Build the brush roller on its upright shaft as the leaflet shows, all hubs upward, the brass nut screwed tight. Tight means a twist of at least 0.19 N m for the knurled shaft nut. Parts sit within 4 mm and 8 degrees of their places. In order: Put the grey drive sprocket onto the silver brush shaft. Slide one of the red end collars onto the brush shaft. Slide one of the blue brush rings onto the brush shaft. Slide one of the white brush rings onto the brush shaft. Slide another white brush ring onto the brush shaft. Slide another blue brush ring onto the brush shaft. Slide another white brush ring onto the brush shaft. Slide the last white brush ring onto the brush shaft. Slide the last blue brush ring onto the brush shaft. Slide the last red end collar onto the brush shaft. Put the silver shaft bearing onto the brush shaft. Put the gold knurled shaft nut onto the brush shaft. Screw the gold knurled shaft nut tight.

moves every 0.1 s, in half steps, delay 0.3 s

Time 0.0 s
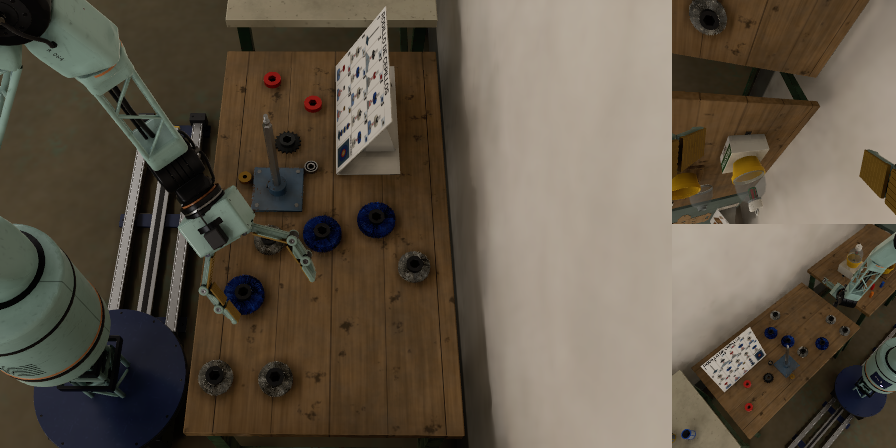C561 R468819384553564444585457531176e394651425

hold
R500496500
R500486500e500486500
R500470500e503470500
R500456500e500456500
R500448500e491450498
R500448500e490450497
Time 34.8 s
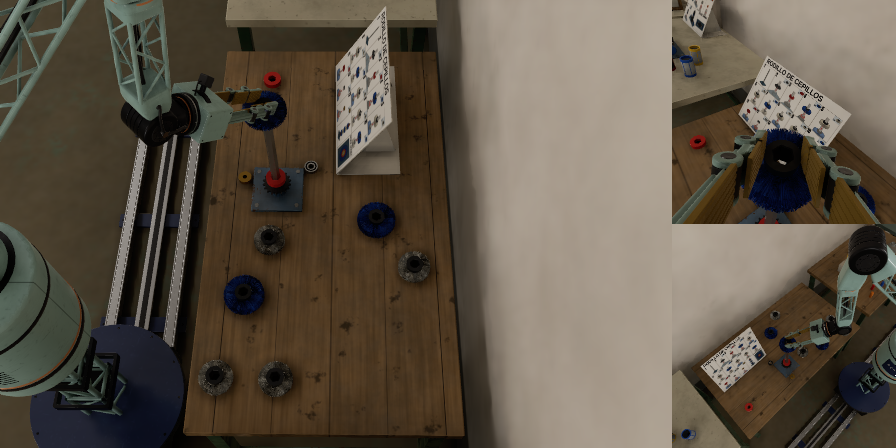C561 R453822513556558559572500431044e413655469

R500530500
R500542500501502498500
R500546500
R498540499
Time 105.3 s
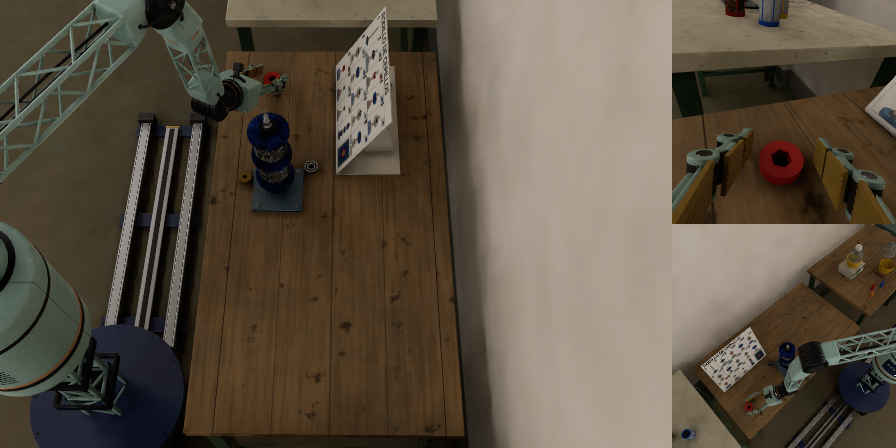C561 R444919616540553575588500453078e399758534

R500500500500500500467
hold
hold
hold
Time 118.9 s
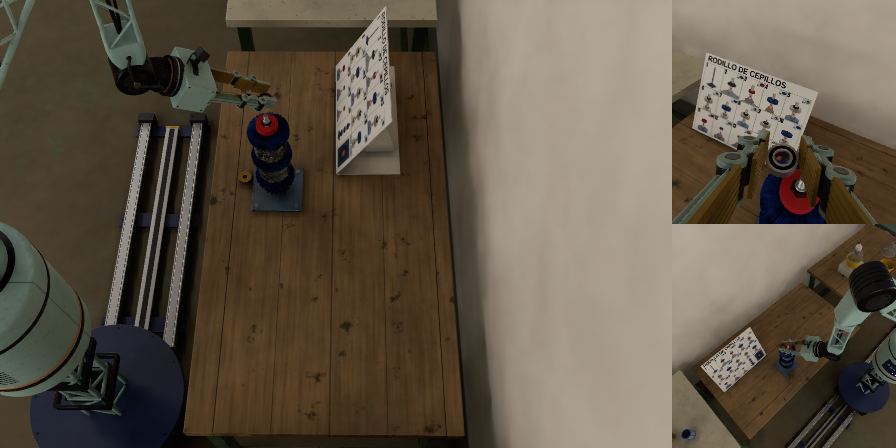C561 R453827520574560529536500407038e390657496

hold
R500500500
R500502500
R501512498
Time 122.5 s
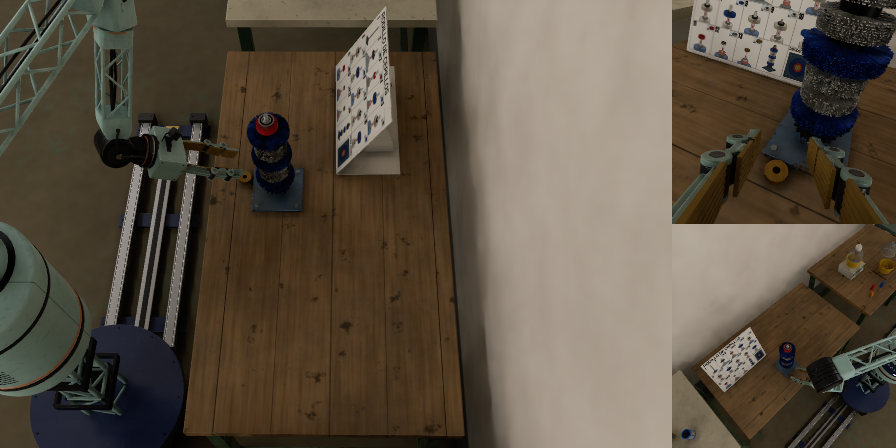C561 R423902521578558524530499405060e376743545

hold
hold
R508516503
R512532504
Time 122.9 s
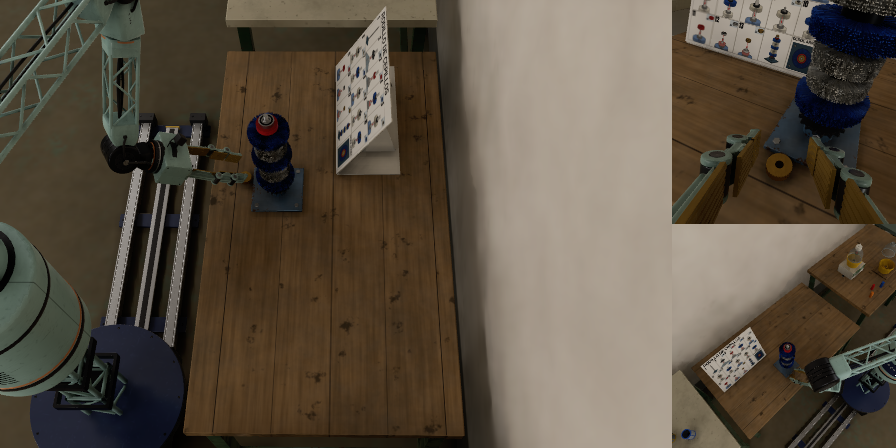C561 R425907522577559524530500405060e378750544

R515548507
R512552507
R506544502
R503528500
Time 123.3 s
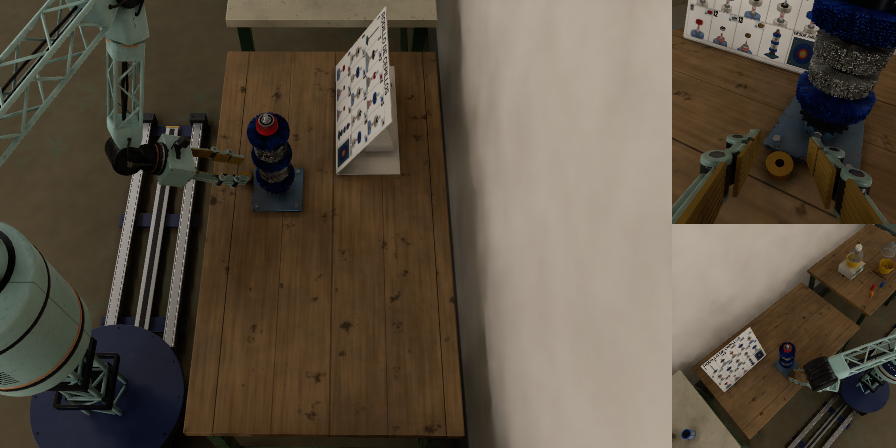C561 R427912522577559524530500405060e380752544

hold
R500504500
R500500500
R500500500502500501466
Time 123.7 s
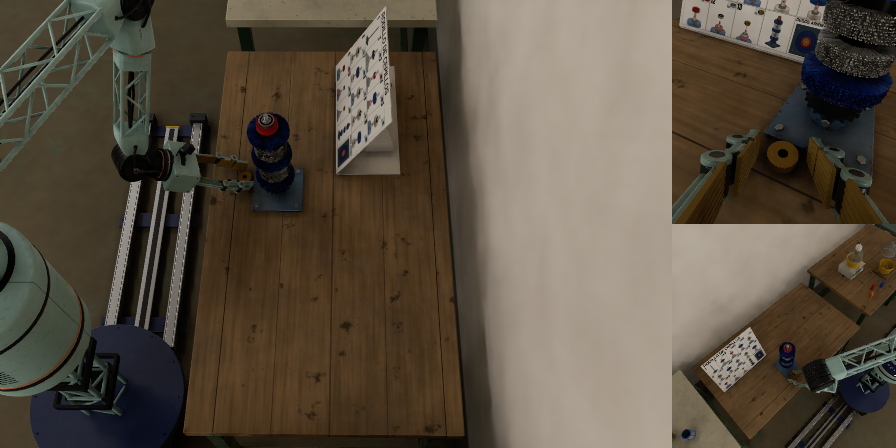C561 R428920523577559525531500405060e382761543

hold
hold
hold
hold
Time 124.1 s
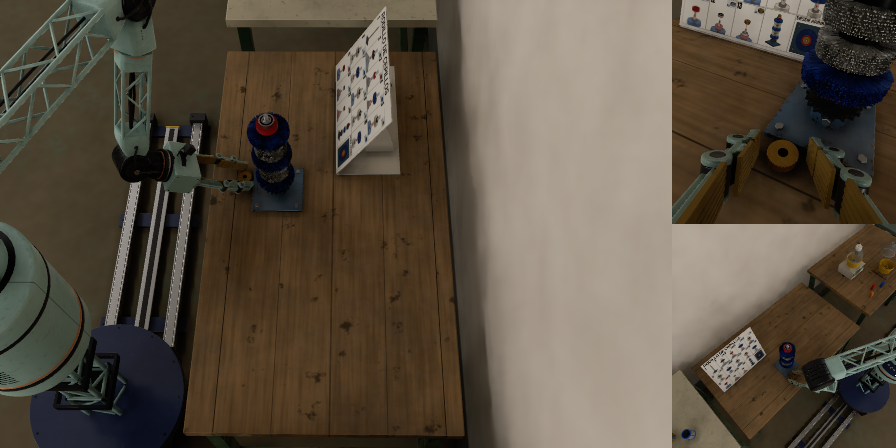C561 R428920523577559525531501405055e382761543

hold
hold
hold
R499482502
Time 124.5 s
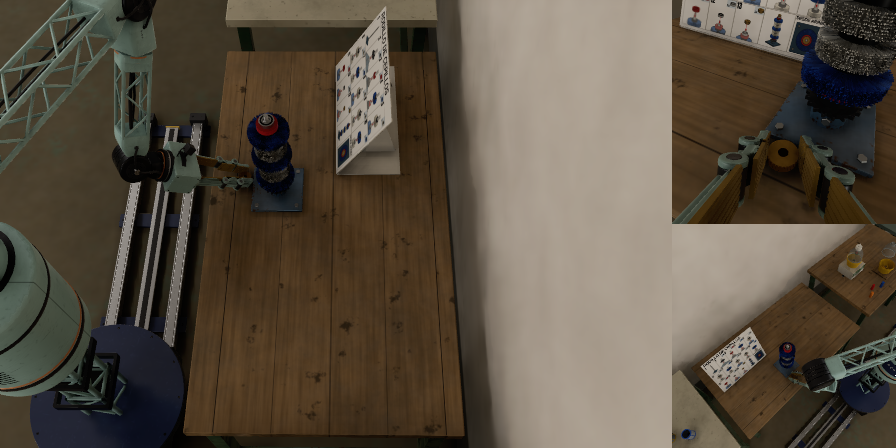C561 R428920523576559525531501405036e382761543

R496462502500498500500
R491434505497496500500
R487412507498494499500
R484396511500492500500
R486390512500490500500
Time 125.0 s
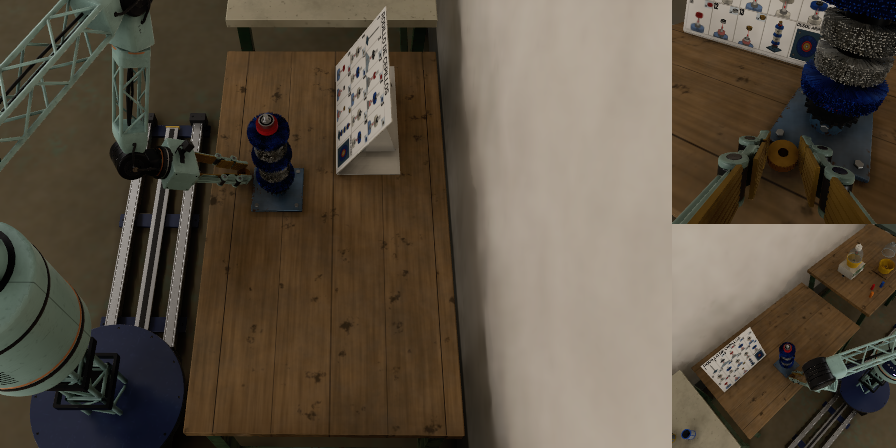C561 R427915523576560526532501405036e382757543

R490390513500490500500
R492388514501488498500
R495386514502488497500
R499384512501488498500
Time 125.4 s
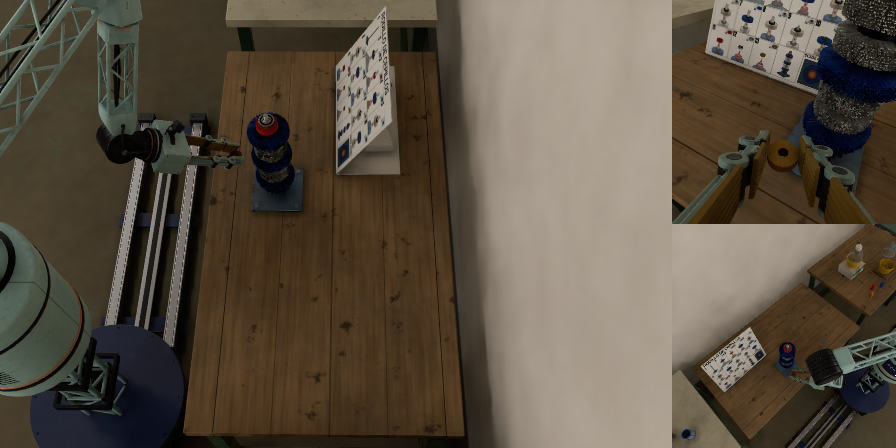C561 R424893526573561530538500408036e381736542

R504384508501488498500
R512386504501486498500
R520388500501486498500
R526390495501486498500
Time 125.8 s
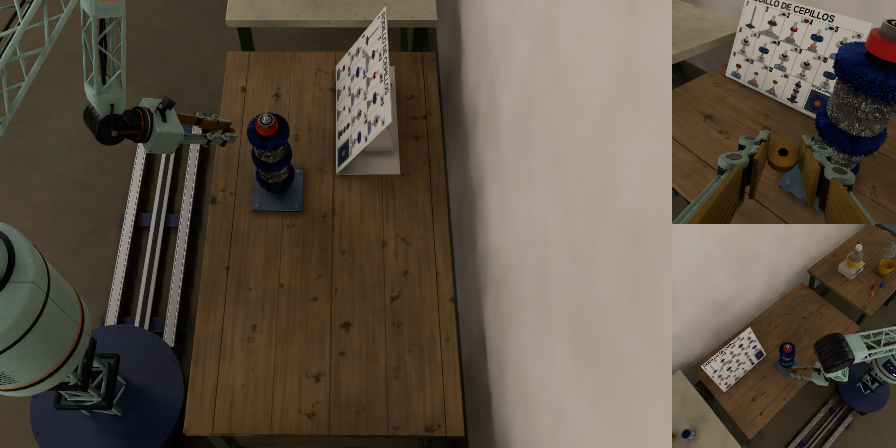C561 R423869528571560537546500411036e381710535

R540392488501486498500
R549400479501484498500
R564412469503484500500
R574426459503486500500
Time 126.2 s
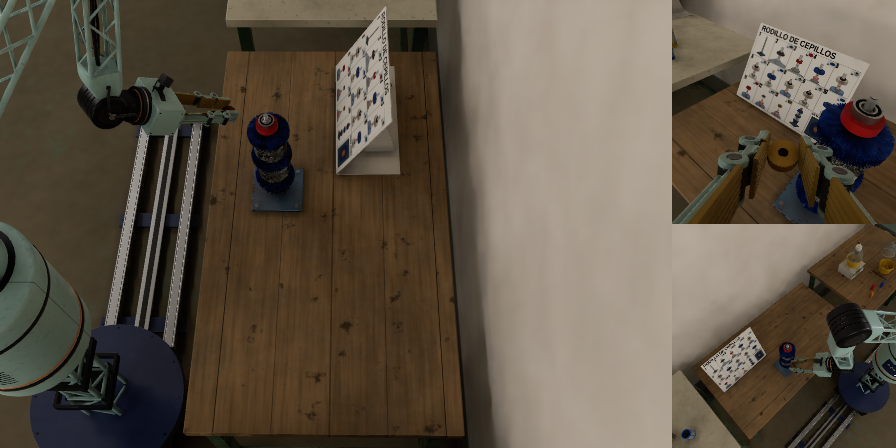C561 R427845527567560543554500416036e385684520

R584452453502488501500
R581474454502490501500
R566494463503494500500
R547506475
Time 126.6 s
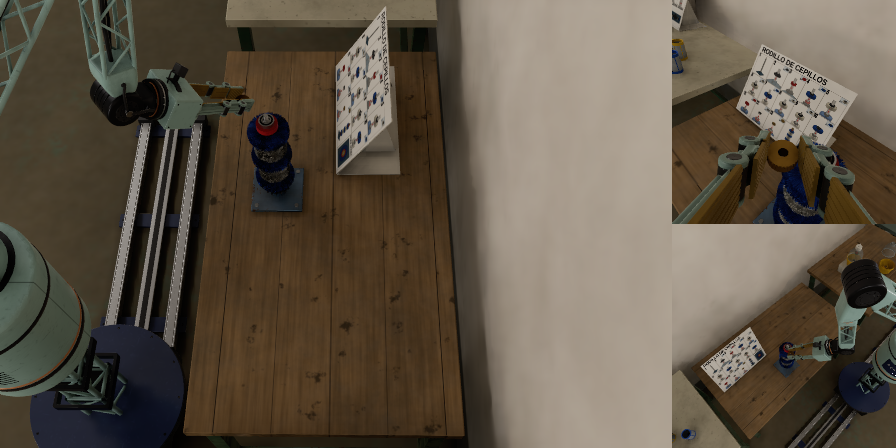C561 R440828520563560549561499421036e396662495

R524506488
hold
R498500499
hold
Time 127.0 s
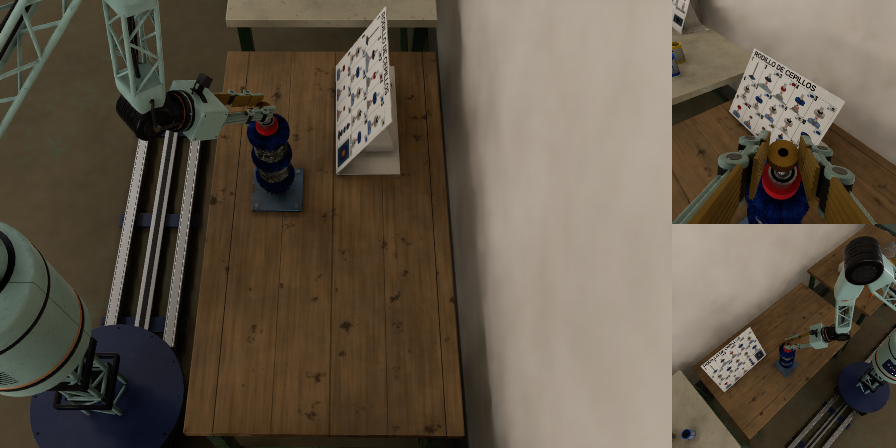C561 R453827514561560552565501424036e410659478

hold
hold
R500508500
R498516499
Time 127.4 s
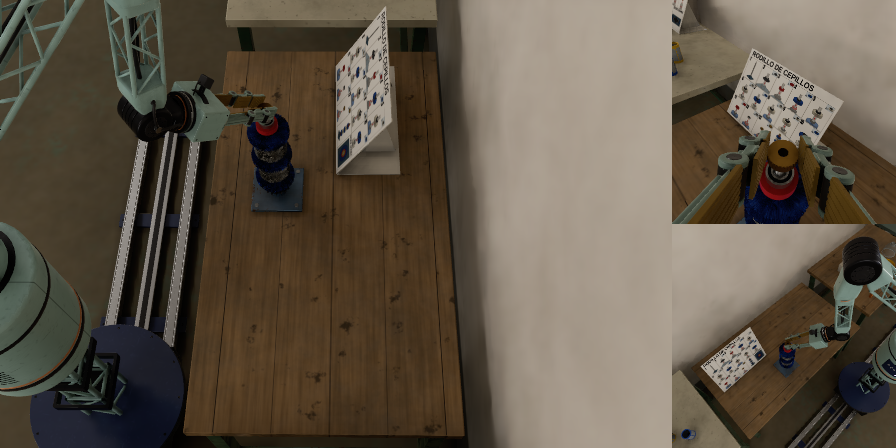C561 R453827513562559552564500423036e411660478

R500518500
R500516500
R500514500
R500512500
hold
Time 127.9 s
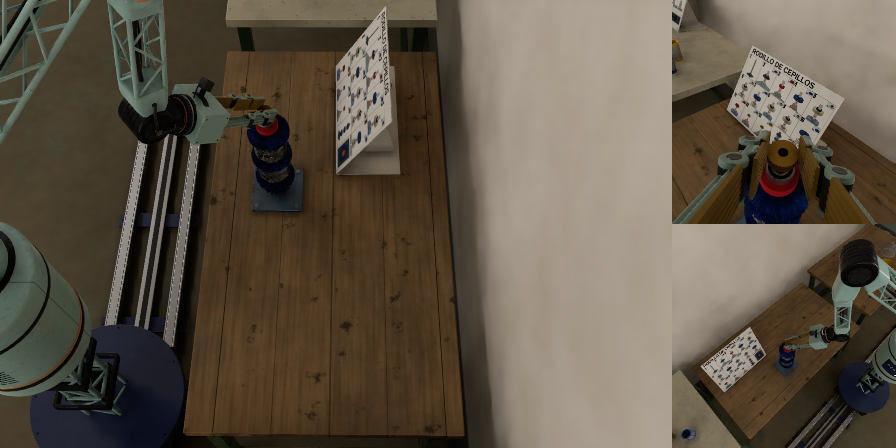C561 R453830513562559552564500423036e413663480

hold
R500502500500498500523
hold
hold
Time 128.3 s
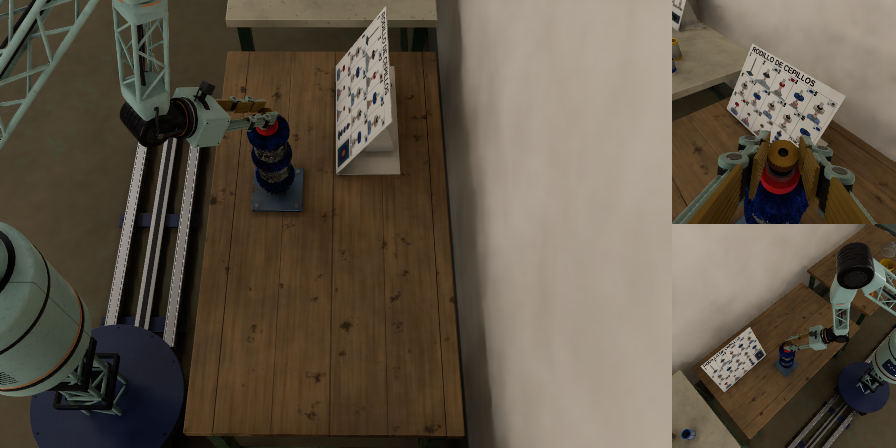C561 R453832513562559552564500423036e414665481

hold
hold
hold
R500500500497500500500
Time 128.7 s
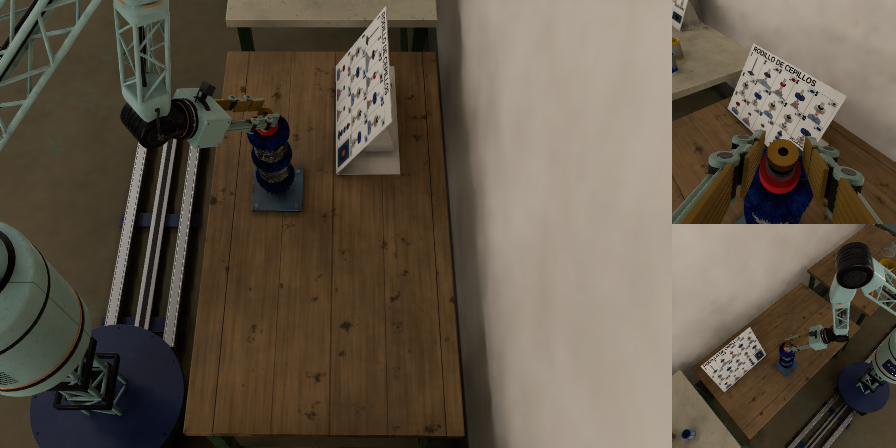C561 R453832513561559552565500424057e415666481

R502498501490500510500
R502498501481500521500
R500496500475502529500
R500496500474502530500
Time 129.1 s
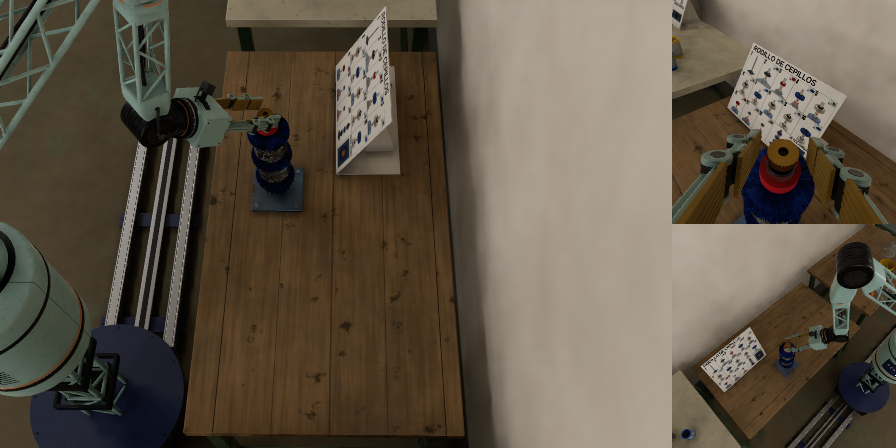C561 R453833513561560552565500424059e415665481

R502496501473500532500
R502496501473500532500
R502496501473500532500
R500498503474500530500
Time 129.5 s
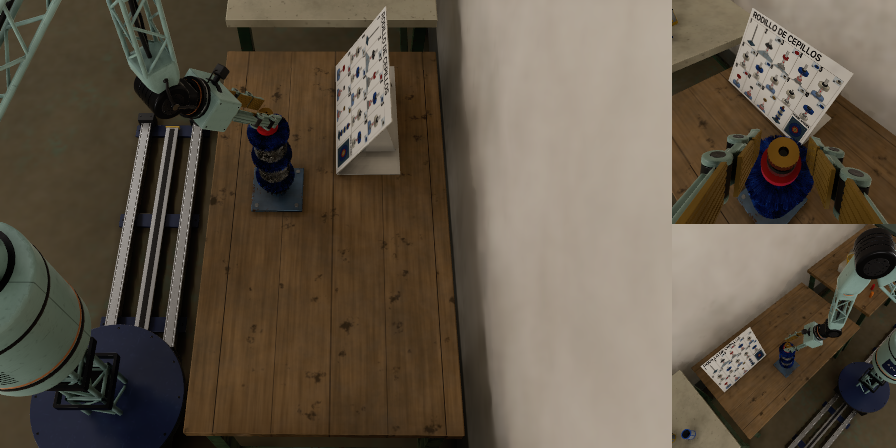C561 R453832514549577541564500423059e405651474

R503500500474500530500
R503502502474500530500
R503502502474500530500
R504504501475500529500
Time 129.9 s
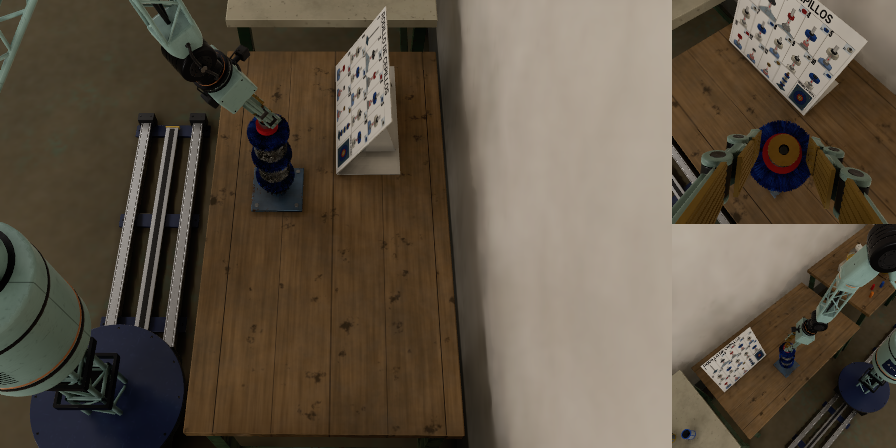C561 R454832514530592525564500424059e399643468

R502504501475500529500
R500506500478494526490
R502504501486466515500
R500504500495434506500
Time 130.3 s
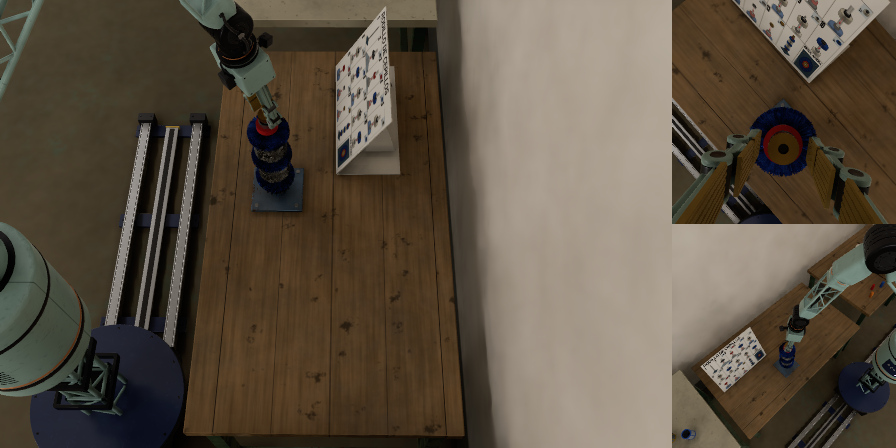C561 R454832514510599508564500424059e401645469

R498502499500418500500
R498502499501416498500
R500500500501416498500
R500498500500416500500
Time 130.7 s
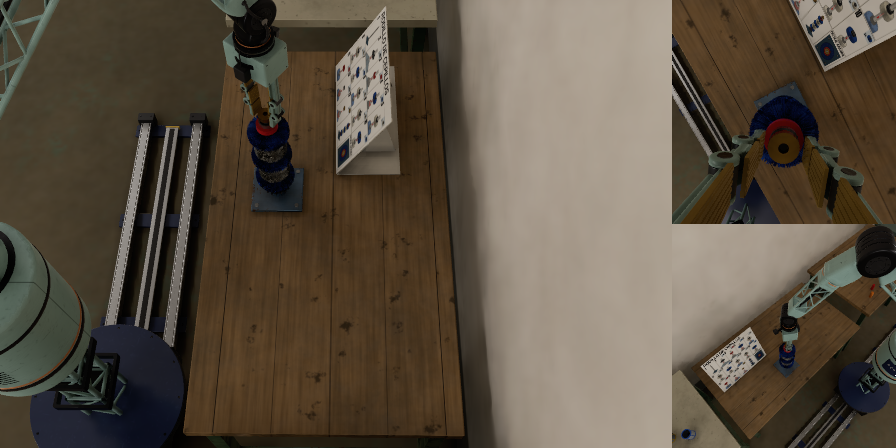C561 R455833514499600500586501448049e405650473

R500500500500416500500
R500502500500418500500
R500500500500416500500
R500500500500416500500
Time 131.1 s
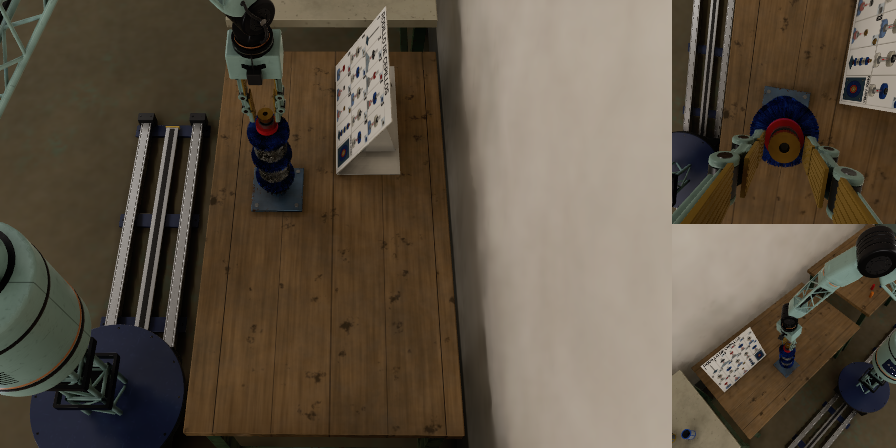C561 R454833514500600500600500508049e405650472

R500500500500416500500
R500500500500416500500
R500500500500418500500
R500500500500428500500
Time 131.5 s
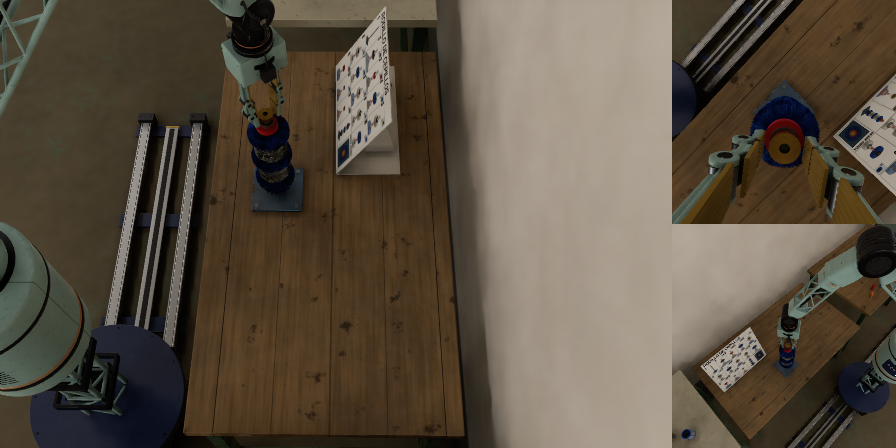C561 R454833514500600500576500565049e405650473

R500500500500440500500
R500500500500462500500
hold
hold
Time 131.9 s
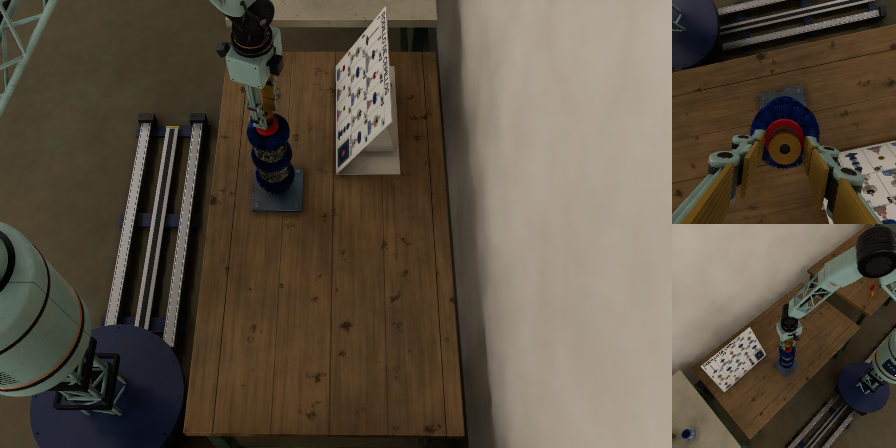C561 R454833514500600500529500596049e405650473

R502500501
R503500502
R503500502500500500479
hold
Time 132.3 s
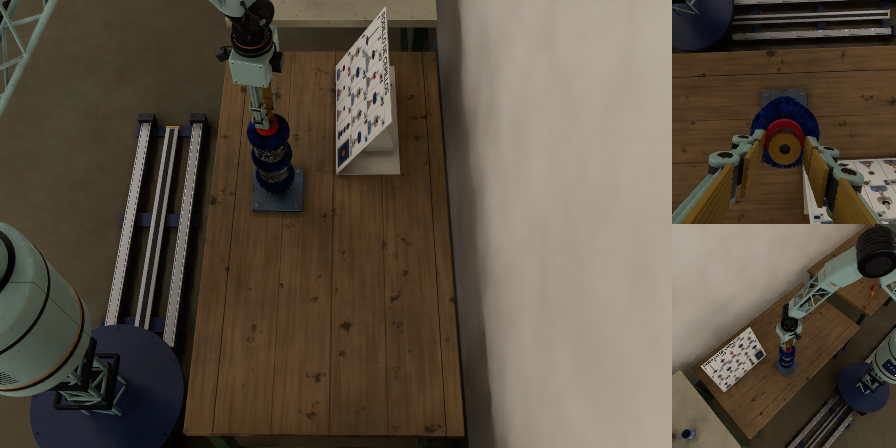C561 R454833514500600500518500598049e405650473

hold
hold
hold
hold
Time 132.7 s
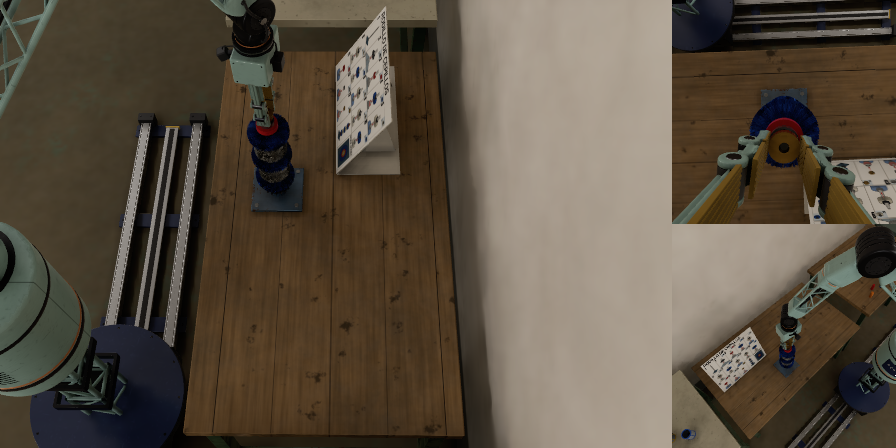C561 R455833515500600499518500598037e405650473

R500500500501518498500
R500500500501552498500
R500502500500576500500
R500502503502582501500
R500502503502582501500
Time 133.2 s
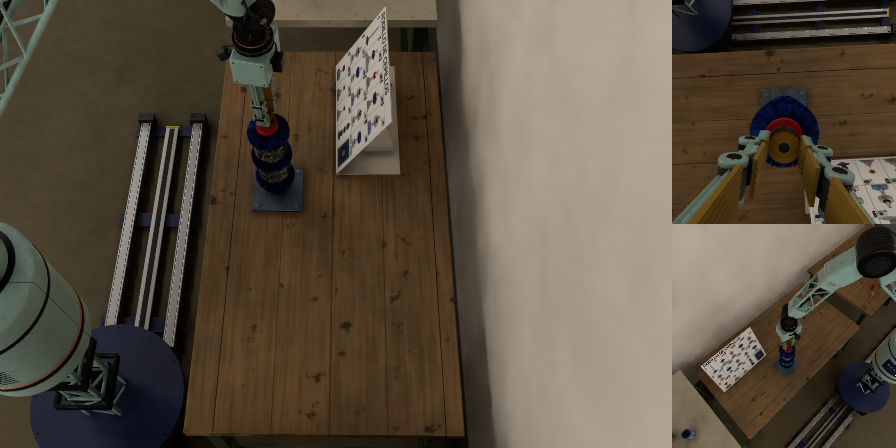C561 R455833515500600500523500597036e405650473

R500502503500582500500
R502502501501584498500
R500502503501584498500
R500502503500582500500
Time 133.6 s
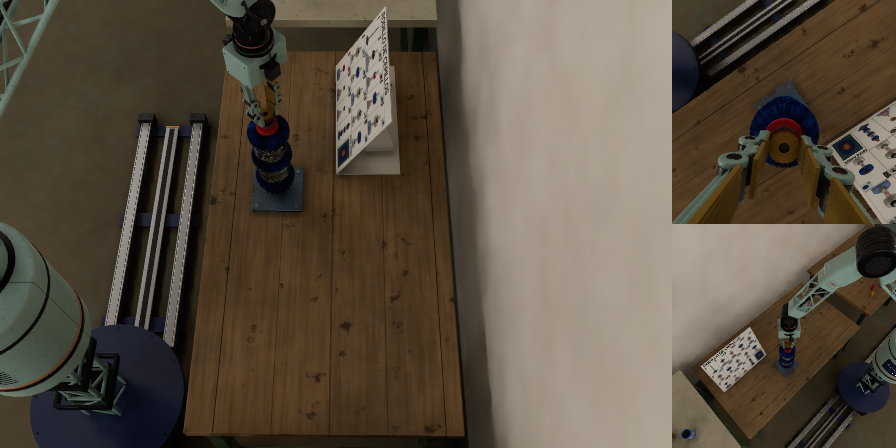C561 R455833514500600500572500569036e405650473

R500502503500582500500
R502502501501582498500
R502502501503584500500
R503502502501584498500
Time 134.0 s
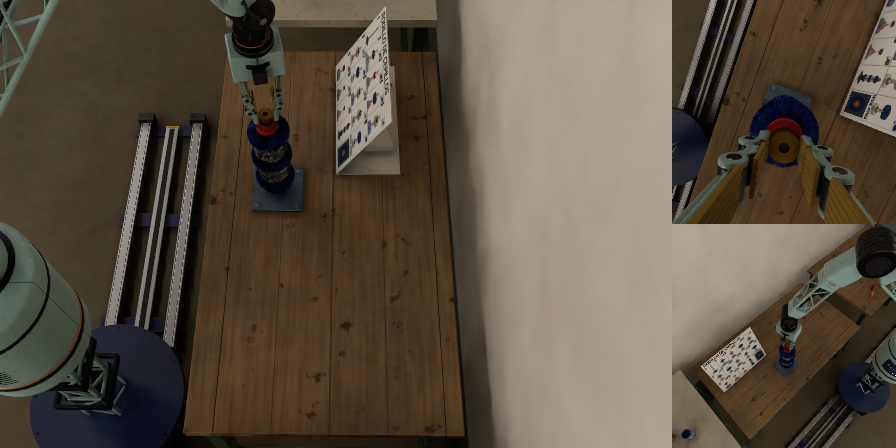C561 R455833514500600499599500514036e405650473

R503502502500582500500
R503502502500582500500
R503502502501582498500
R503502502501584498500
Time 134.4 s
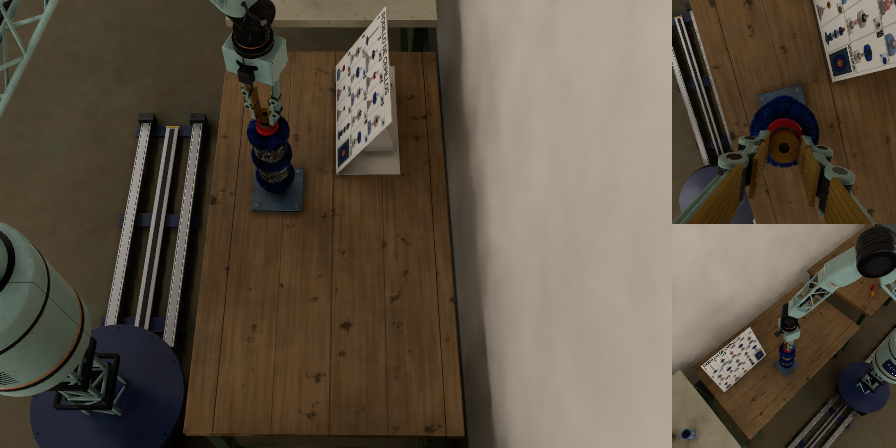C561 R454833514500600499589500454036e405650473

R503502502501584498500
R503502502501582498500
R503502502501582498500
R504502501500582500500
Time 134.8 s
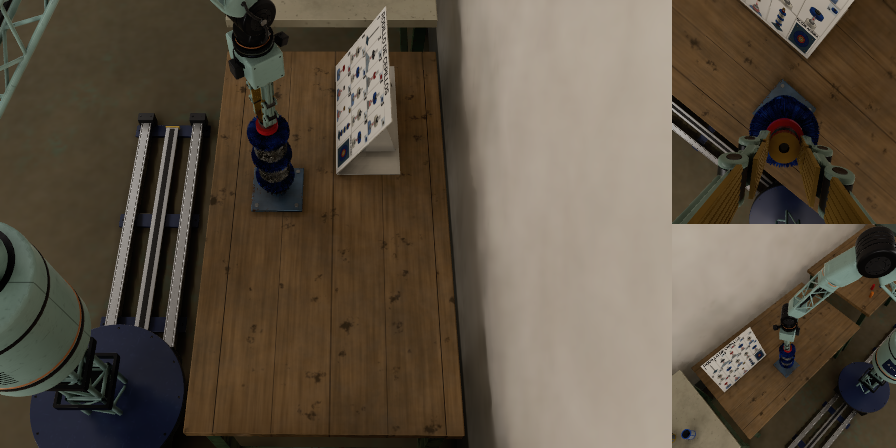C561 R454833514499600500547500412036e405650473

R504502501500582500500
R504502501500584500500
R504502501498584499500
R503502500498584499500
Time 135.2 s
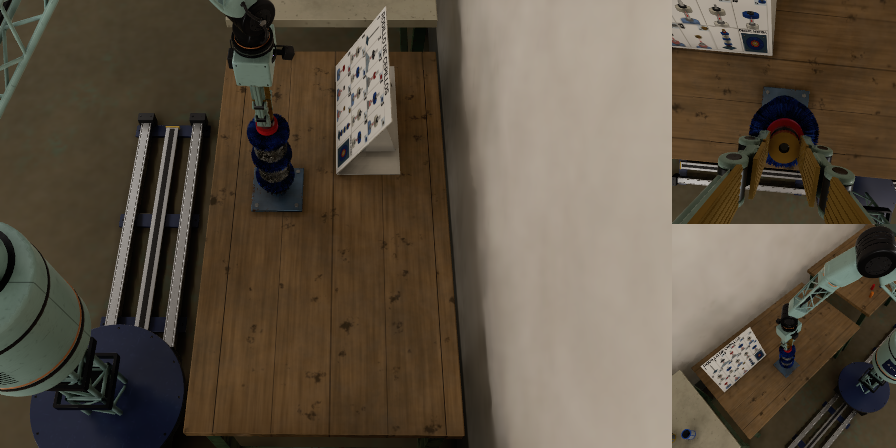C561 R454833515499600500488500401036e405650473

R503502500498582499500
R503502500500582500500
R503502500500584500500
R503502500500584500500
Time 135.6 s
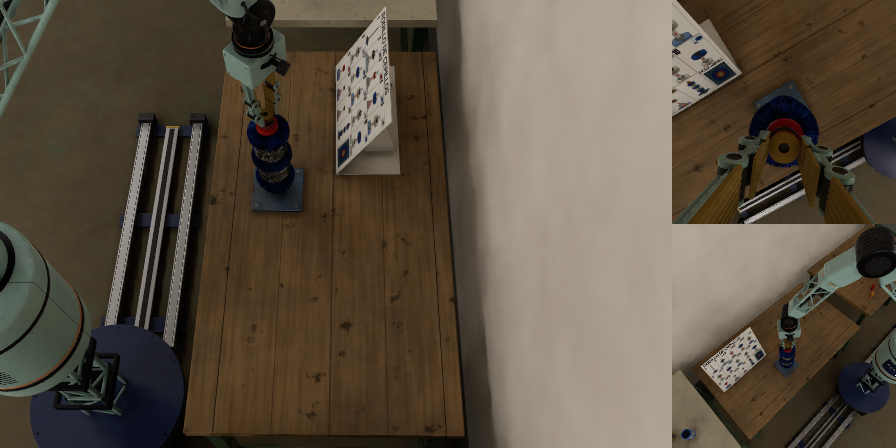C561 R454833515500600500432500426036e405650473

R503502500500582500500
R503502500500582500500
R501502498500582500500
R501502498501582498500
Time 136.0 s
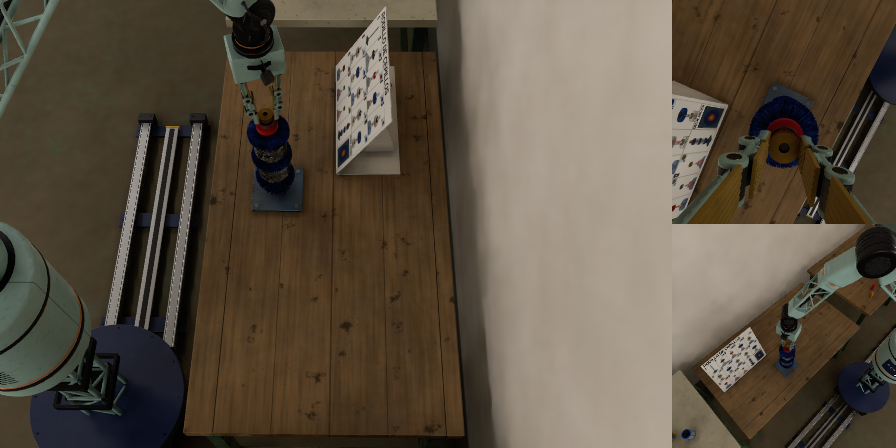C561 R454833515500600500402500479036e405650473

R501502498500572500500
R501502498500556500500
R501502498500532500500
hold
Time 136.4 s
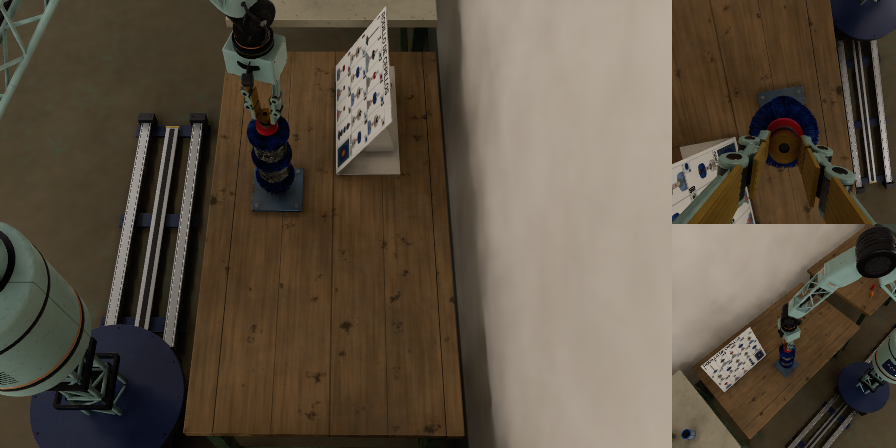C561 R455833515500600500408500539036e405650473

hold
R500500500500500500500
hold
hold
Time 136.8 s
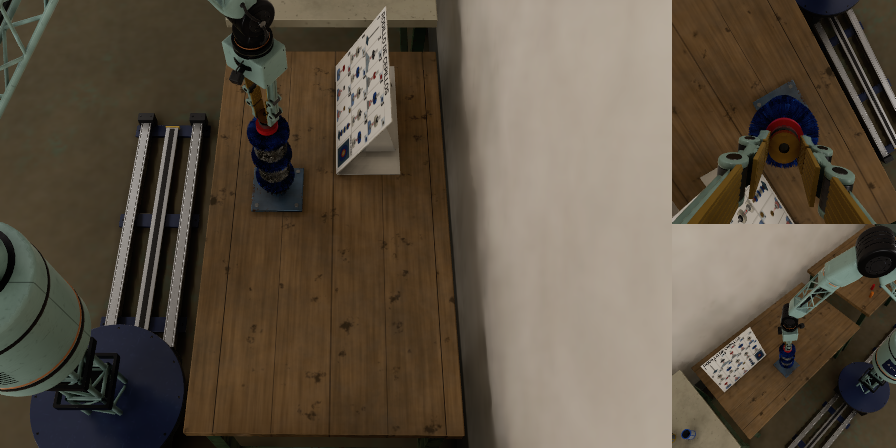C561 R455833515500600501421500562036e405650472

hold
R500500500500500500511
hold
hold
hold
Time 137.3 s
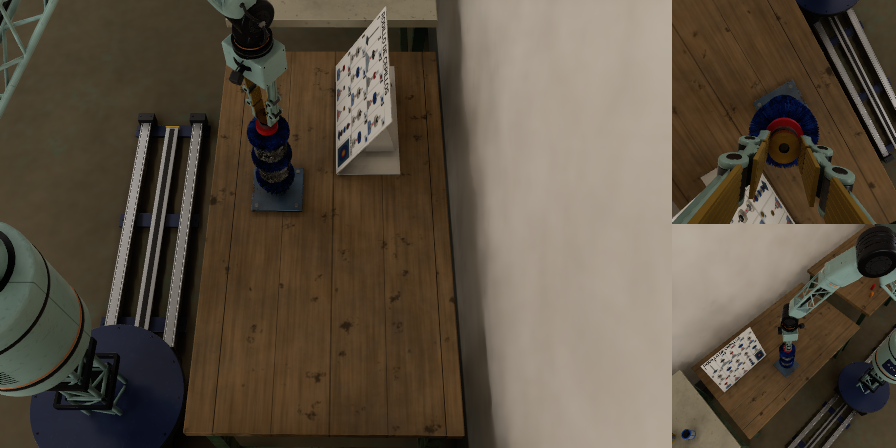C561 R455833515501600501422500562036e405650472

R500500500500496500500
R500500500499472502500
R500500500499440502500
R502502501500422500500
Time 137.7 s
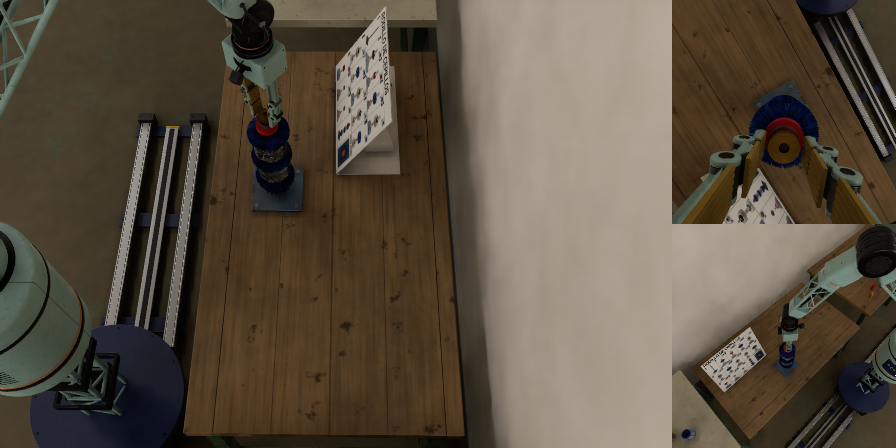C561 R455833515500600501421500562048e405650472

R500502500500416500500
R500500500500416500500
R500500500500418500500
R500500500500418500500
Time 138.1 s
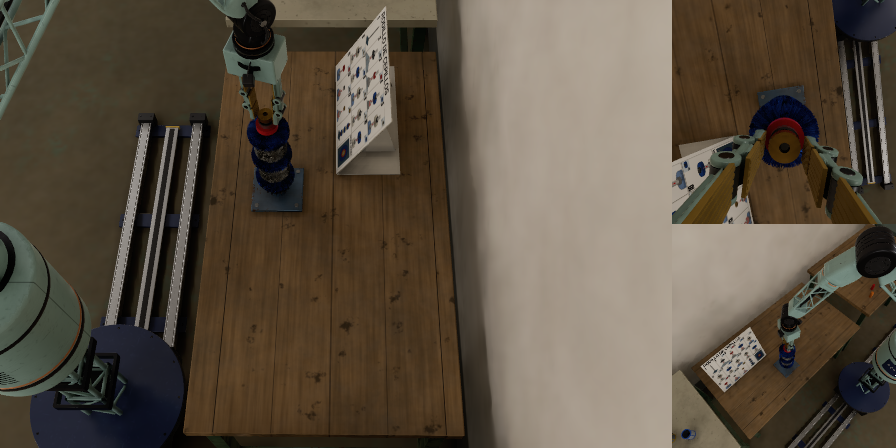C561 R455833515500600500403500522048e405650473

R500500500500418500500
R500500500500418500500
R498500499500418500500
R500500500500418500500
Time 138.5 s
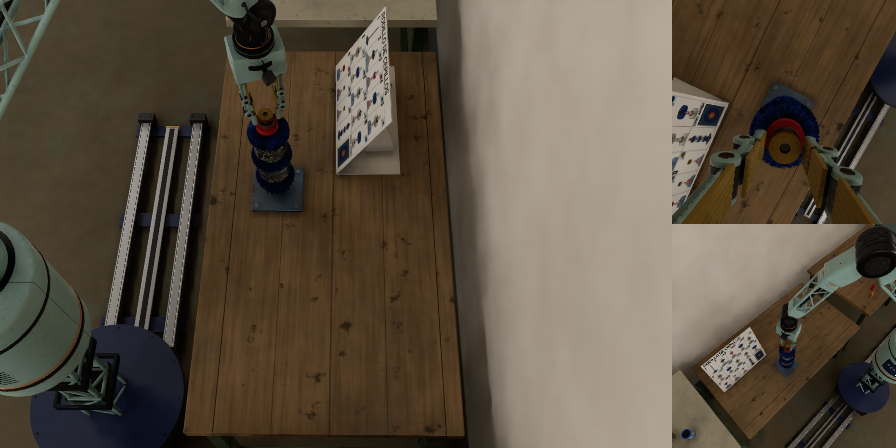C561 R455833515500600500408500462048e405650473

R500500500500418500500
R500500500500418500500
R500500500500418500500
R500500500500418500500
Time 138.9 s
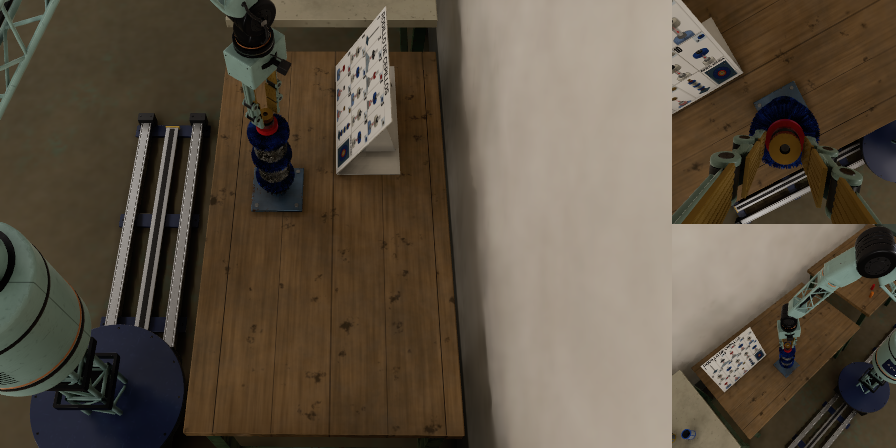C561 R455833515500600500446500416048e405650473

R500500500500418500500
R500500500500418500500
R500500500500418500500
R500500500500418500500
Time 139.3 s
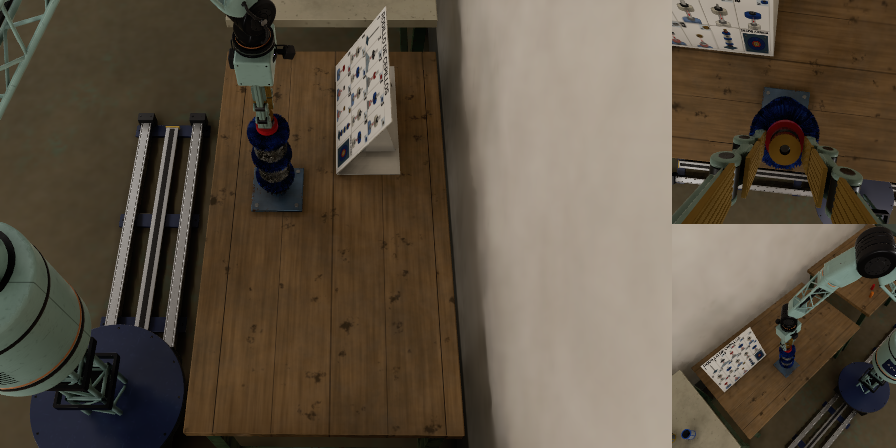C561 R455833515500600500505500400048e405650473

R500500500500420500500
R500500500500418500500
R500500500500418500500
R500500500500418500500
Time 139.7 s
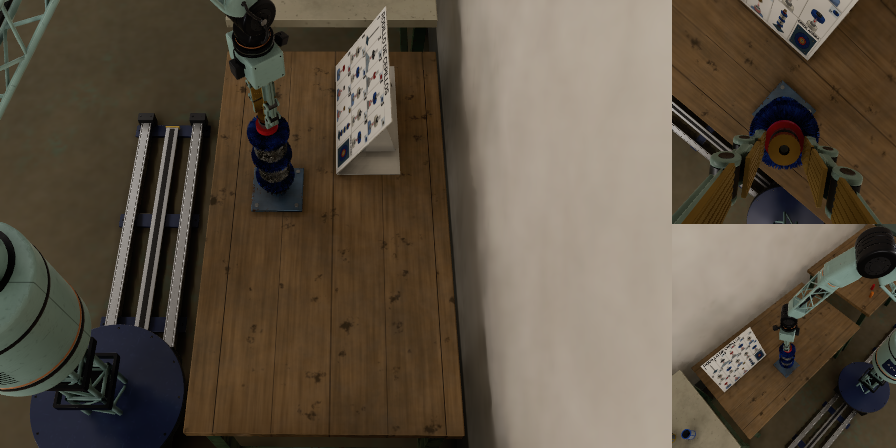C561 R455833515500600500561500421048e405650473

R500500500500418500500
R500500500500418500500
R500500500500418500500
R501500498500418500500
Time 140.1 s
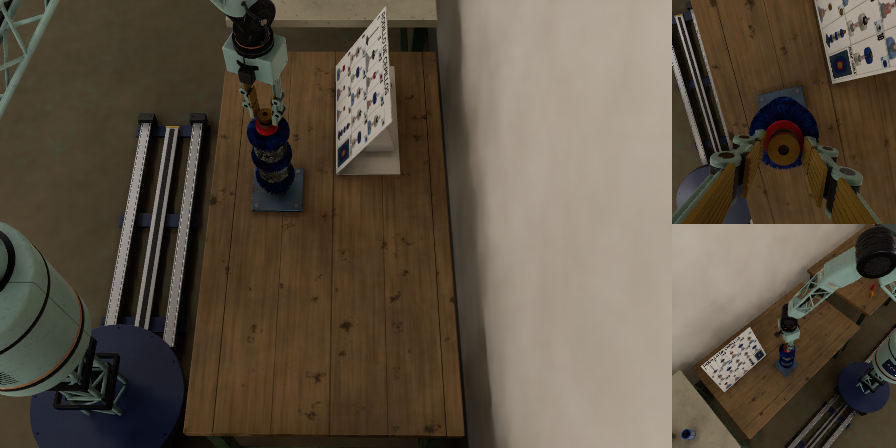C561 R455833515500600500596500470048e405650473

R501500498500418500500
R500500500500418500500
R500500500500418500500
R500500500500418500500
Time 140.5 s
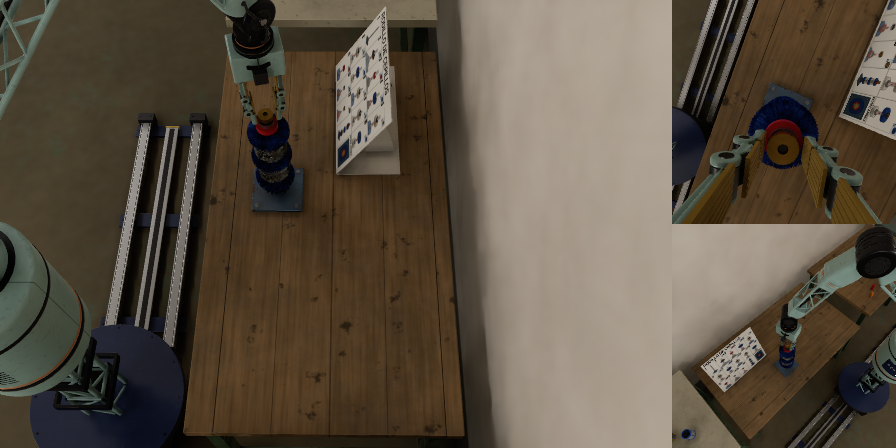C561 R455833515500600500595500531048e405650473

R500500500500420500500
R500500500500424500500
R500500500500434500500
R500500500500450500500
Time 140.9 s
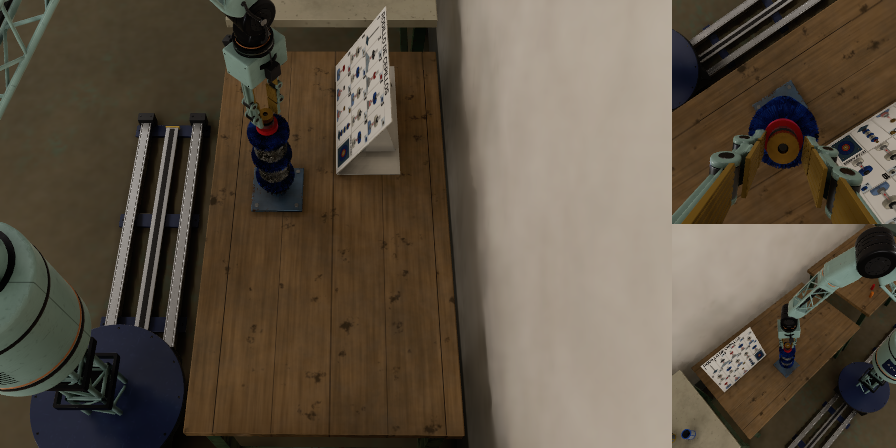C561 R455833515500600500560500580048e405650473

R500500500500474500500
hold
hold
R500500500500502500481
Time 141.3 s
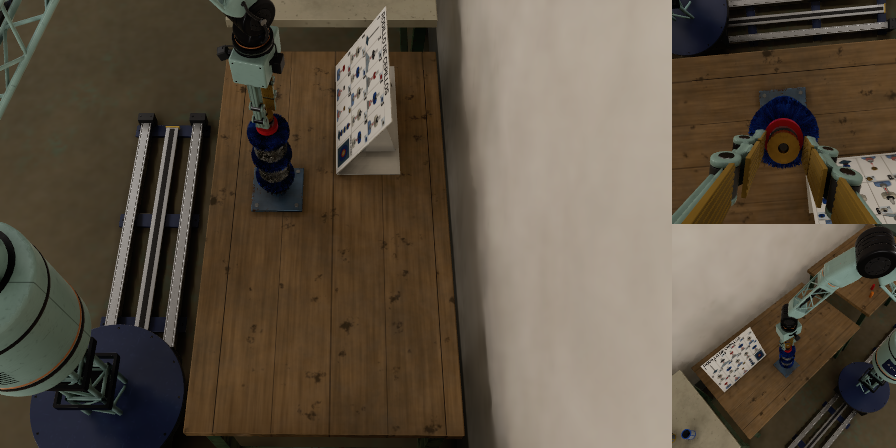C561 R455833515500600500521500598048e405650473

hold
hold
hold
hold
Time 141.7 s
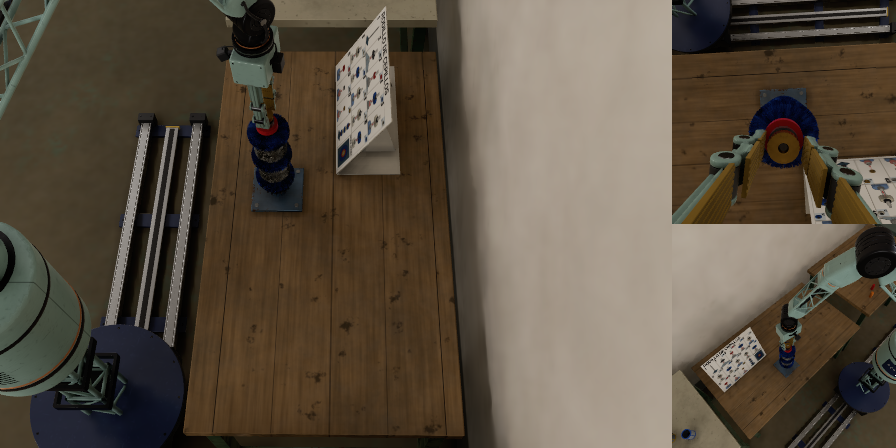C561 R455833515500600500520500598047e405650473

hold
R502500501500502500500
R502500501500528500500
R502500501501560498500
R500500503501578498500
